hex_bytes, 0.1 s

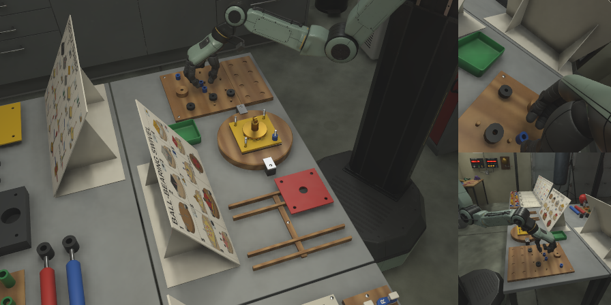R -105 1022 1236, 0 100 0, -97 0 -23, 28, tips 19 33 149, 31 80 150, 8 80 150, -14 48 80. Base. Camera 1071, -1 75 66, 100 2 0

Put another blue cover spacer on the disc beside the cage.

800801859800800800C1B800800800800800800800800800800800800800800800
